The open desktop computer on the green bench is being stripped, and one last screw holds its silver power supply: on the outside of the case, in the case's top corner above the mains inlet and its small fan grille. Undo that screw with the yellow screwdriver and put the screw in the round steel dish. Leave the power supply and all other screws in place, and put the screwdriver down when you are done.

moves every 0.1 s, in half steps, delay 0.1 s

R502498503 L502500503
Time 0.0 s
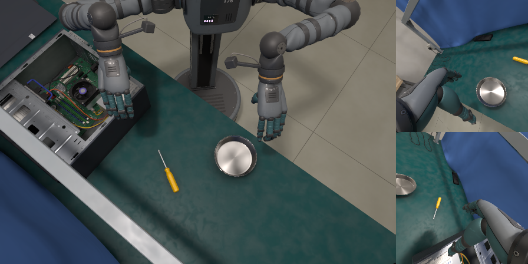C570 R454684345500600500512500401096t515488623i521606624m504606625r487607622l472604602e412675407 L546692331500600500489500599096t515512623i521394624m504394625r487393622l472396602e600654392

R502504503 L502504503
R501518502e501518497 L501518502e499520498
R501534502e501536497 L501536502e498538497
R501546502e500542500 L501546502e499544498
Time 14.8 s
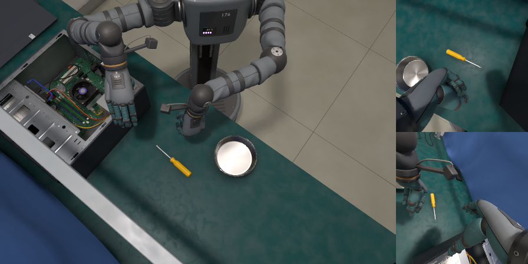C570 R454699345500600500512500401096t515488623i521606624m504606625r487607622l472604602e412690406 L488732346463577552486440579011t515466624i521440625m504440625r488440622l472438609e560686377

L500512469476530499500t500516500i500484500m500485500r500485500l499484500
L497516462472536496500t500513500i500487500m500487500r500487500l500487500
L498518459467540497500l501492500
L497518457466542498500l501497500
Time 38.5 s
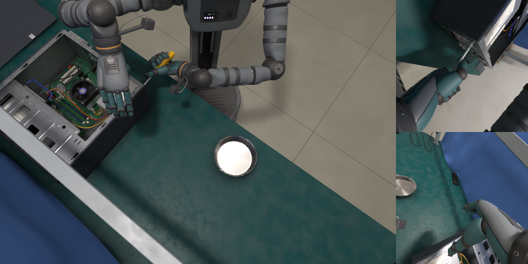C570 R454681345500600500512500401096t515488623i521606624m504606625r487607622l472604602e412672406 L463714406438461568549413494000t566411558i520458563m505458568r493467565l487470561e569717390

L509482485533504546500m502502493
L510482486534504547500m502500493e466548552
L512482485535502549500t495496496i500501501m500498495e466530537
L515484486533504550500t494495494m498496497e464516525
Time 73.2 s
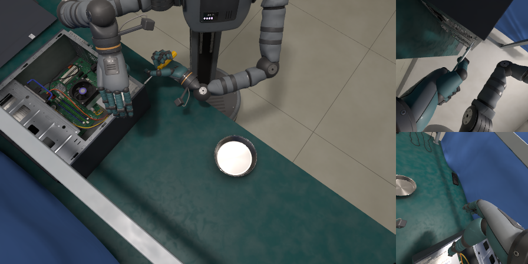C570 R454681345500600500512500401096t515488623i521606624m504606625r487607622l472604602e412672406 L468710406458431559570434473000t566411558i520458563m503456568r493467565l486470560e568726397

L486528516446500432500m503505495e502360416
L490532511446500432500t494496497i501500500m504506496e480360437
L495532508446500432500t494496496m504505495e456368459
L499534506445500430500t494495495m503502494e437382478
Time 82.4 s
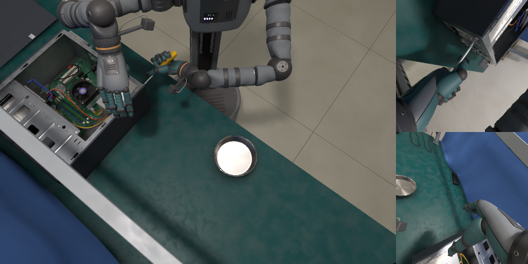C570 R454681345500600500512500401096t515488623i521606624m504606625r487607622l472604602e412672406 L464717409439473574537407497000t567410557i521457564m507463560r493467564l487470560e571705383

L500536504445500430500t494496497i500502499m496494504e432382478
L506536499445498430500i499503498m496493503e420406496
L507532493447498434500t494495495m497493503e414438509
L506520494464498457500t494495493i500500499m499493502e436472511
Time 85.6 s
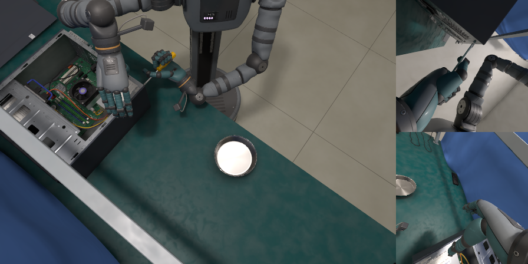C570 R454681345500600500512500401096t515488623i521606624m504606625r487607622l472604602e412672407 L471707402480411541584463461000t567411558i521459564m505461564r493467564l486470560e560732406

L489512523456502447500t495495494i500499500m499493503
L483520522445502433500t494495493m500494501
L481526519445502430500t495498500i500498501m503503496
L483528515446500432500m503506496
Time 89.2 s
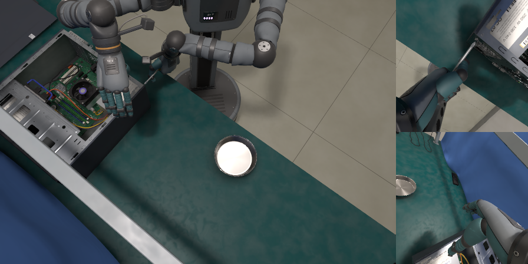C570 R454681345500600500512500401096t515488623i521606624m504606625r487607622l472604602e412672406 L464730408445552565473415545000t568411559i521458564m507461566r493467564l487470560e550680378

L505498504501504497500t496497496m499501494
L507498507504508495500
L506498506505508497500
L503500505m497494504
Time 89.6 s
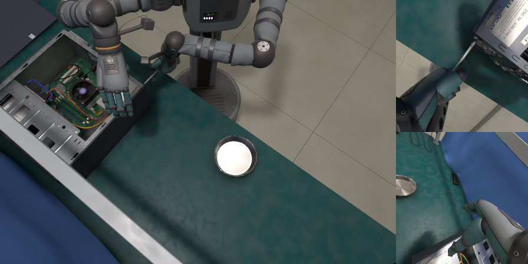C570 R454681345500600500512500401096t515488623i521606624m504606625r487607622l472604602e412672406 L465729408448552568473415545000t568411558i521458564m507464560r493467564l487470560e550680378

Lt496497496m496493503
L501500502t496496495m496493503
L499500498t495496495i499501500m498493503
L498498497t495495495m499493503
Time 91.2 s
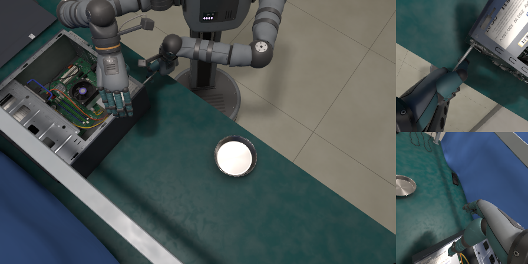C570 R454681345500600500512500401096t515488623i521606624m504606625r487607622l472604602e412672406 L464730407450551570474414544000t567411558i521458563m506462562r493467564l486470560e549681379

Lt495495493m498493503
L504498500m499493503
Lt494495493i501499499m500493501
L511498503t496498498m503504496
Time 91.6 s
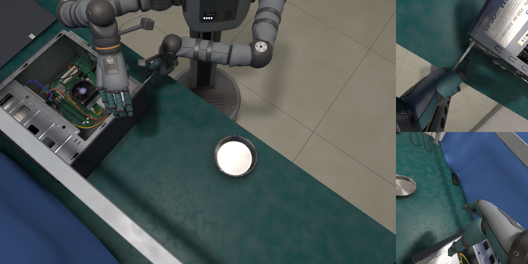C570 R454681345500600500512500401096t515488623i521606624m504606625r487607622l472604602e412672406 L464730407450551570474414544000t568410557i520460565m503456567r493467564l487470560e549681379

L516498507t496498499m503506497
L516498507m504507497
L510498505m504506496
L505500504m503504495
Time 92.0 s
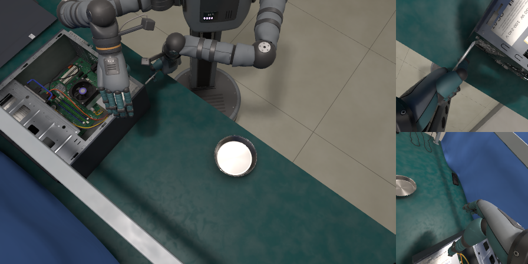C570 R455681345500600500512500401096t515488623i521606624m504606625r487607622l472604602e412672406 L466729408449551569474414544000t568411558i521459564m507462566r493467564l487470560e551680378

Lm500500494
hold
hold
Lt496497497m496494504
Lt496497496i499499499m496493503
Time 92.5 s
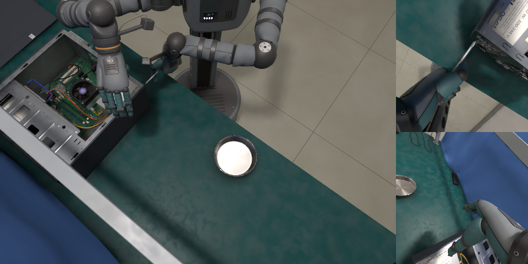C570 R454681345500600500512500401096t515488623i521606624m504606625r487607622l472604602e412672407 L467730408449551569473414544000t567411558i521458564m508464560r493467564l487470560e551680378

Lt496496495m496493503
Lm497493503
L499500503t496495495m498493503
Lt495496495i501500500m500494501
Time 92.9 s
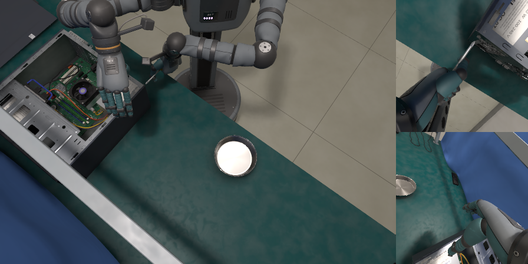C570 R454681345500600500512500401096t515488623i521606624m504606625r487607622l472604602e412672407 L467730408449551569474414544000t567411557i520458563m504460566r493467564l486470560e551680378

hold
Lt495499499m503506496
Lt496499500m503507497
Lt496499500m504507497
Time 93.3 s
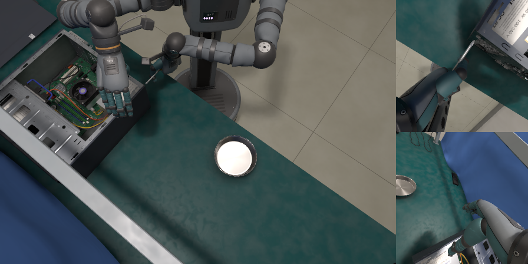C570 R454681345500600500512500401096t515488623i521606624m504606625r487607622l472604602e412672407 L466730408449551569473414544000t568411557i521458563m504455567r493467564l487470560e551680378

L501498502t497498499m504506496
L498498504t498497498i499501501m503503494
L498498504t498496496m499500494
L498498501
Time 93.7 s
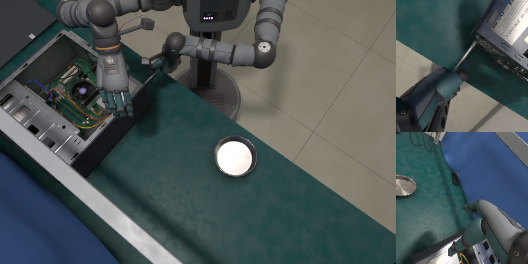C570 R454681345500600500512500401096t515488623i521606624m504606625r487607622l472604602e412672406 L466730408449551569474414544000t567412558i521458564m509464563r493467564l487470560e550680378

L500498500t497497497i500499499m496495503
L500498500t496497497m496493503
L499498498t495497496m496493503
L498500497t495496496m497493503
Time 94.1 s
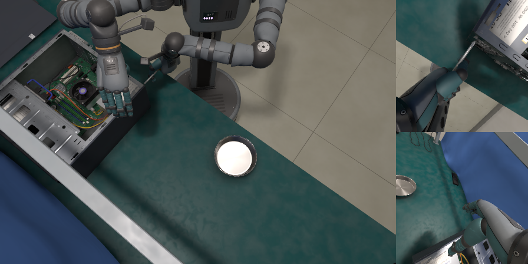C570 R454681345500600500512500401096t515488623i521606624m504606625r487607622l472604602e412672406 L465729408449551569473414544000t568411557i520458564m505462563r493467564l486470560e550680378

L498500497t495496495i501500500m499493503
L497500495
hold
Lt496498499i499500500m503506496
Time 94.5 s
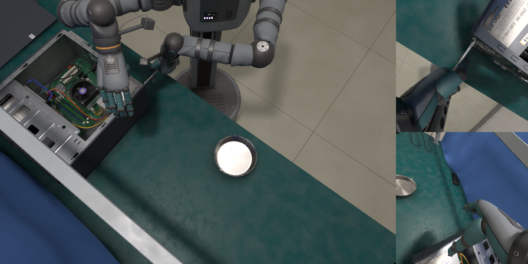C570 R454681345500600500512500401096t515488623i521606624m504606625r487607622l472604602e412672406 L465729408449552569473414544000t568410556i521458564m503455568r493467564l486470560e549680379

Lm503507497
L499498494m504507497
L497498495501502497500i499500499m504506496
Lt497497497m503503494
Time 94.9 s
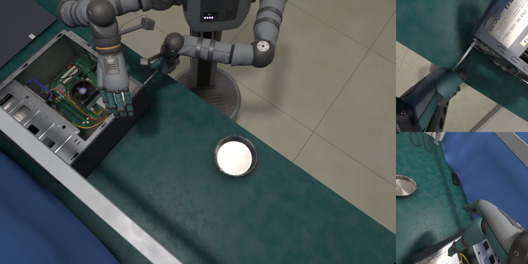C570 R454681345500600500512500401096t515488623i521606624m504606625r487607622l472604602e412672406 L465729407448552568473414544000t567411557i520458564m506461566r493467564l486470560e549680379

Lt497497496i500501499m500499494
L500500496
L503500498t497498498i501500501m497496503
L507500500i502499501m496494504
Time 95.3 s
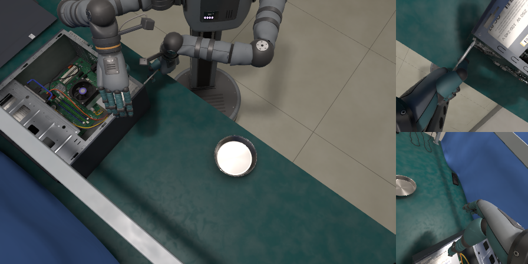C570 R454681345500600500512500401096t515488623i521606624m504606625r487607622l472604602e412672407 L464729408449552568472415544000t568411557i520458563m508463560r493467564l486470560e549680379

L504502500m496493503
Lt496497497m497493503
L502500503t496496496i499500500m498493502
L501498502t496496495m500496499
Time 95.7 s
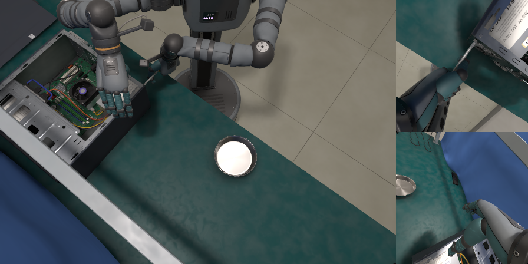C570 R454681345500600500512500401096t515488623i521606624m504606625r487607622l472604602e412672406 L465730407449552569472415544000t568411557i522458564m504458567r493467564l486470560e549680379

L497498499
Lt497498499m503506496
L498498497m503507497
L500498496500502500500m504507497
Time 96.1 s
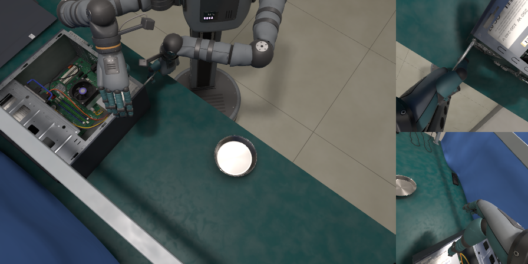C570 R454681345500600500512500401096t515488623i521606624m504606625r487607622l472604602e412672406 L465730407449552569472415544000t568411556i521458564m504456567r493467564l487470560e549680379

Lt497498499m504506496
L499500498t497498498m503503494
L497496499504502507500t497498497i500500499m499500494
L495488503519504523500
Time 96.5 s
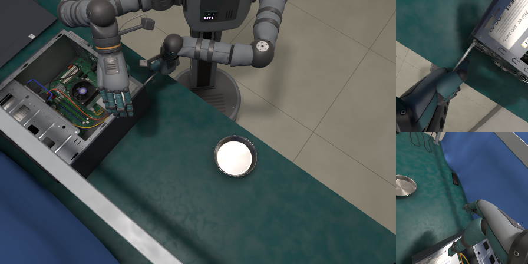C570 R454681345500600500512500401096t515488623i521606624m504606625r487607622l472604602e412672407 L465730407449552569472414544000t568411557i521458564m509464563r493467564l486470560e549681379

L493478504531504539500
L495470503543504554500m497494504
L497464502548504562500t497497497i500501500m496493503e560604522
L502462499551504567500t497497496m496493503e551594530
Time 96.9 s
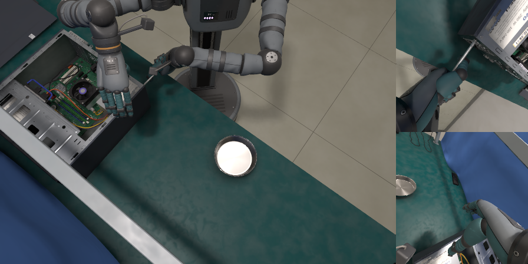C570 R454681345500600500512500401096t515488623i521606624m504606625r487607622l472604602e412672407 L463724408439520577498403524000t567411556i521458564m507463561r493467564l486470560e559694379

L506462494555502570500i499501500m497493503e533600546
L510462489556502571500m499493503e510612566
L515466486554500572500t496497496i500499500m500494501
L518472484552500569500t497499500m503504496e470584573
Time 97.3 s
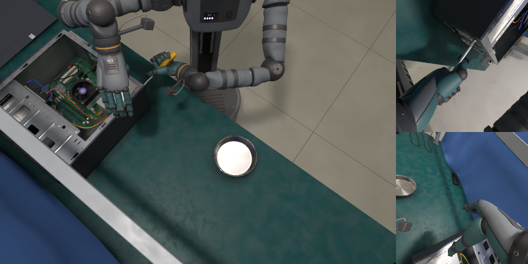C570 R454681345500600500512500401096t515488623i521606624m504606625r487607622l472604602e412672406 L464714407446457572547413485000t568411556i520459564m503457567r493467564l486470560e567716389

L520478483548502562500m503506497e462548552
L519484481540500553500m504507497e460526534
L517488489530500540500m504506496e466514521
L515492502515500524500t498498498m503503494e488504507
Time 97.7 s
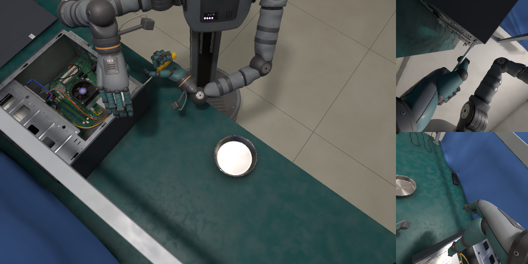C570 R454681345500600500512500401096t515488623i521606624m504606625r487607622l472604602e412672406 L470708403474416549579453461000t567412557i521458564m506461566r493467564l486470560e561730402

L512498512498502504500t498498497i501500499m500500494e509496492
L502502515484502482500e525484475
L490508518470502462500t498499498i500501500m496495503e535462455
L482518520453502442500t497498498i499500500m496493503e544422426
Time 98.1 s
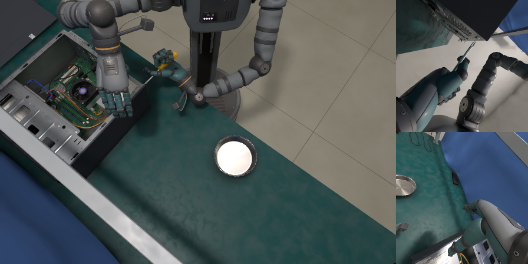C570 R454681345500600500512500401096t515488623i521606624m504606625r487607622l472604602e412672406 L471707404477415547580456460000t568412557i521458563m508464560r493467564l486470560e563729401

L479528520439500425500i498500501e535388412
L483534518433500419500t497497497m497493503e510376421
L488536515433500419500m498493503e478378438
L492540510435500418500t497497496e450372453
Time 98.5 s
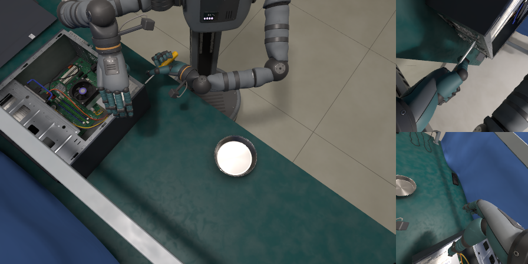C570 R454681345500600500512500401096t515488623i521606624m504606625r487607622l472604602e412672406 L466715409445463575543411489000t567412557i520458564m504460565r493467564l486470560e570708384

L498540501440498422500e429386473
L504534495447498434500t497499499i501500499m503506496e425414492
L506524494460498450500m503507497e432448504
L505516497473498467500m503507497
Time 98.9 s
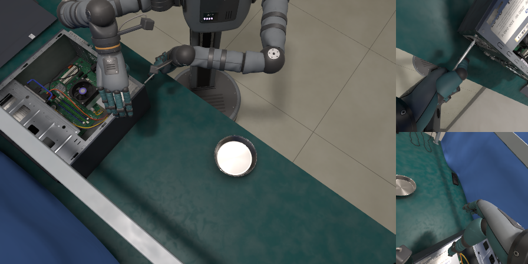C570 R454681345500600500512500401096t515488623i521606624m504606625r487607622l472604602e412672406 L465726410443533576489406532000t567412556i520458564m503455567r493467564l486470560e557684377

L504508500484498482500t498498499i501500500m505506496
Lt498498498m504503494
Lm502500494
hold
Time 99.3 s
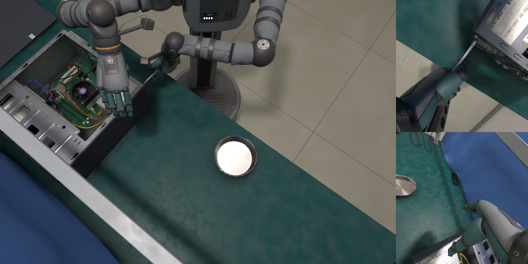C570 R454681345500600500512500401096t515488623i521606624m504606625r487607622l472604602e412672406 L466730408450552569473415544000t567412557i521458564m509464563r493467564l486470560e550678378

Lm496494504
Lm496493503
Lt497497497i499500500m496493503
Lm497493503
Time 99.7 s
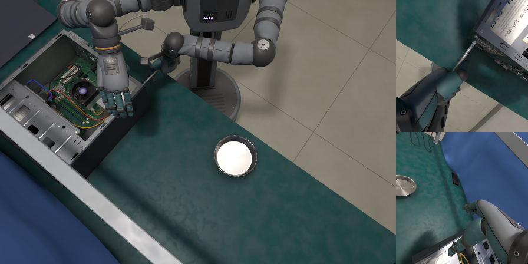C570 R454681345500600500512500401096t515488623i521606624m504606625r487607622l472604602e412672406 L465730409449552569473414544000t567412557i521458564m506461564r493467564l486470560e550678378

L501500502502498496500t497497496m497493502
L501500502503496493500t497497496m498496499
hold
L503498501500500500500t498500501m503507498
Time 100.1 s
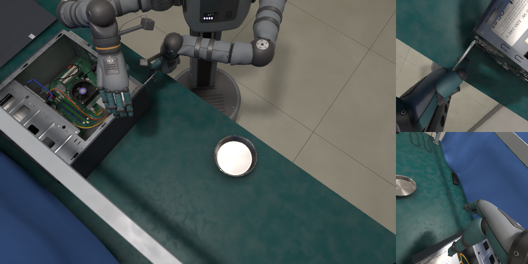C570 R454681345500600500512500401096t515488623i521606624m504606625r487607622l472604602e412672406 L465730408450552569470414542000t567411555i520458564m503454567r493467564l486470560e549678379

hold
Lt498500502m503507497
Lm504506496
Li501500499m504503494
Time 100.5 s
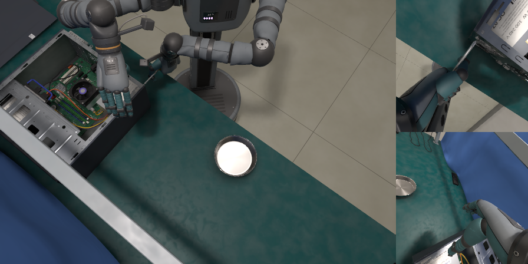C570 R454681345500600500512500401096t515488623i521606624m504606625r487607622l472604602e412672406 L465730408450552569470414542000t567413558i520458564m506461566r493467564l486470560e549678379

L502500503t499498498m502500494
L502500503502502499500
L502500503503504498500
Lt498497496i499500500m496494504
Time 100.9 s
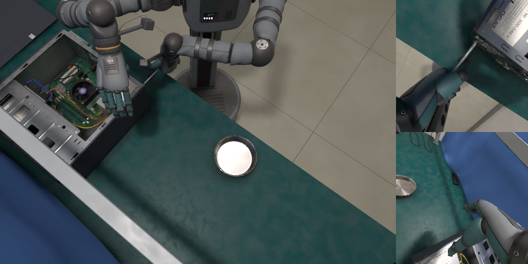C570 R454681345500600500512500401096t515488623i521606624m504606625r487607622l472604602e412672406 L466730408450551570470414542000t568412558i521458563m509464561r493467564l486470560e549679379

Lt497496495i499500501m496493503
Lt496496494i498500501m496493503
Lt496496494i499499501m497493503
hold
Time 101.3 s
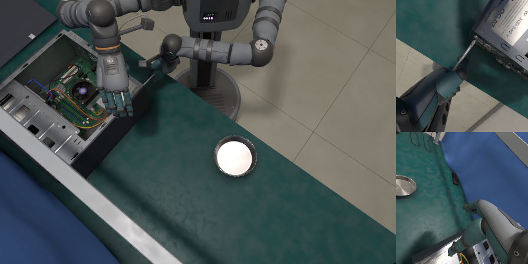C570 R454681345500600500512500401096t515488623i521606624m504606625r487607622l472604602e412672406 L466730409451551571470414541000t568411555i520458564m505460565r493467564l486470560e548679379

Lt496497497i501500499m499497498
L504500502498500501500
L503498501497498502500
hold
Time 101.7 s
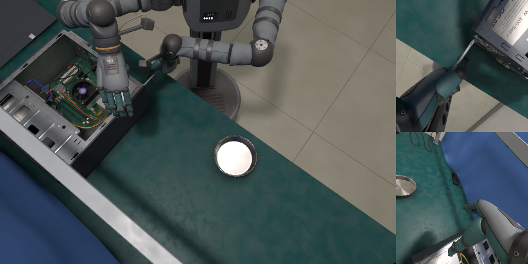C570 R454681345500600500512500401096t515488623i521606624m504606625r487607622l472604602e412672406 L466730409451551571471414542000t567411555i520458564m503455567r493467564l487470560e549679379

L501500502
L501500502
hold
hold
hold
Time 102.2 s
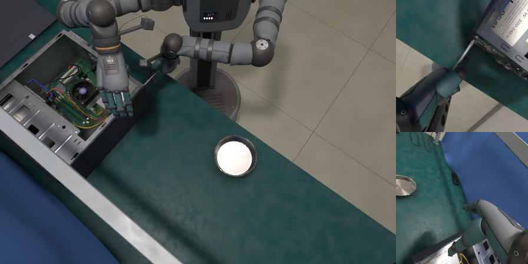C570 R454681345500600500512500401096t515488623i521606624m504606625r487607622l472604602e412672406 L465730408450551570471414542000t567411555i520458563m503455567r493467564l487470560e549679379

hold
L502498503500502500500
hold
L500500500
L499500498
